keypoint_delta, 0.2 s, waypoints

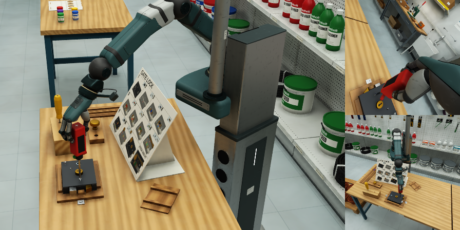R -289 853 1376, 0 100 4, -75 2 -67, 36, tips 14 21 124, 24 72 125, 7 72 125. Base. Camera 1080, 2 48 87, 100 -3 0

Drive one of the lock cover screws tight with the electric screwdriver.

R501503502490501491512500511t503526493i498487497m500486495 B500500500
